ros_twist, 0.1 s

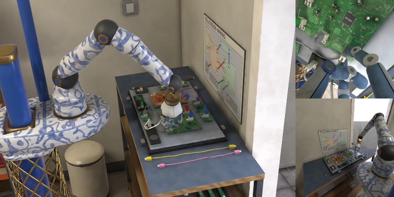R 475 -159 70, 1 31 -95, -4 -95 -31, 18, tips 0 28 103, 12 1 149, -11 2 149. Base. Camera 105 -1632 1053, 16 86 -49, 97 -22 -6

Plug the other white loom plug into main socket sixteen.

twist: {linear: {x: -0.001, y: 0.003, z: -0.008}, angular: {x: -0.78, y: 0.03, z: 0.00}}
gripper: {position: 0.003}
thumb: {thumb_x: 0.000, thumb_y: 0.000, thumb_z: 0.000}
index: {index_x: 0.000, index_y: 0.000, index_z: 0.000}
middle: {middle_x: 0.000, middle_y: 0.000, middle_z: 0.000}
cmd_vel: {linear: {x: 0.000, y: 0.000}, angular: {z: 0.00}}
